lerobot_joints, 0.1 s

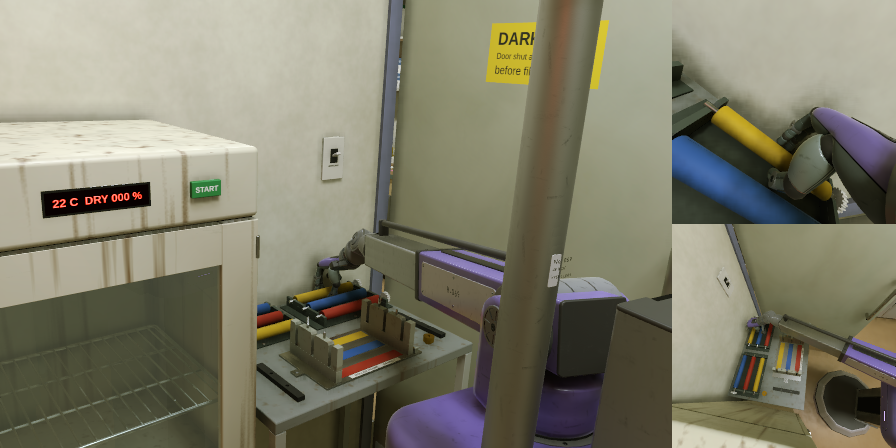R joints 13 80 313 28 -39 -40, 950 -141 24, 17 3 -98, 97 18 18, 36, tips 15 22 122, 23 73 123, 6 73 123, -9 31 78, -18 32 70. Torso joints 695. Base. Camera -418 602 652, 84 -47 -26, -48 -88 5
{"j1.pos": 13.5, "j2.pos": 80.0, "j3.pos": 312.9, "j4.pos": 28.3, "j5.pos": -38.9, "j6.pos": -39.7, "grip.pos": 39, "thumb_x.pos": 15.2, "thumb_y.pos": 21.9, "thumb_z.pos": 121.9, "index_x.pos": 23.4, "index_y.pos": 73.0, "index_z.pos": 123.0, "middle_x.pos": 6.0, "middle_y.pos": 72.6, "middle_z.pos": 122.8, "ring_x.pos": -8.5, "ring_y.pos": 31.2, "ring_z.pos": 78.2, "little_x.pos": -18.2, "little_y.pos": 32.1, "little_z.pos": 70.3, "t1.pos": 694.8, "forward.pos": 0.0, "left.pos": 0.0, "turn_left.pos": 0.0}

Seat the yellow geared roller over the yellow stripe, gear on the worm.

{"j1.pos": 13.5, "j2.pos": 80.0, "j3.pos": 313.0, "j4.pos": 28.3, "j5.pos": -38.9, "j6.pos": -39.7, "grip.pos": 34, "thumb_x.pos": 15.3, "thumb_y.pos": 24.9, "thumb_z.pos": 121.8, "index_x.pos": 23.4, "index_y.pos": 69.0, "index_z.pos": 123.0, "middle_x.pos": 6.0, "middle_y.pos": 69.6, "middle_z.pos": 122.8, "ring_x.pos": -8.5, "ring_y.pos": 30.9, "ring_z.pos": 78.5, "little_x.pos": -17.6, "little_y.pos": 32.2, "little_z.pos": 70.6, "t1.pos": 694.8, "forward.pos": -0.2, "left.pos": 0.0, "turn_left.pos": 0.0}
